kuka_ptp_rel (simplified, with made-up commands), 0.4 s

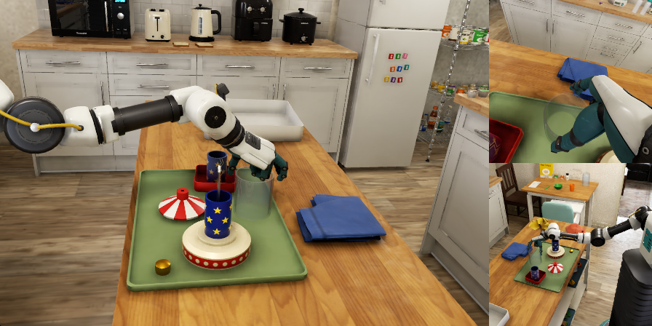R joints 45 19 52 14 -55 37, 683 -411 110, 27 33 -91, 76 -64 0, 96, tips 15 -10 123, 24 105 125, 7 105 125, -10 41 66, -21 39 59. Torso joints 416. Base. Camera 83 -1068 535, 59 69 -41, 77 -63 6

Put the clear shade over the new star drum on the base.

PTP_REL {A1 -0.09, A2 -0.27, A3 -2.05, A4 0.06, A5 2.11, A6 -0.39}
GRIP(84.4)
SET_thumb({thumb_x -0.8, thumb_y -1.4, thumb_z -0.1})
SET_index({index_x -0.1, index_y -5.3, index_z 0.1})
SET_middle({middle_x -0.1, middle_y -5.7, middle_z 0.0})
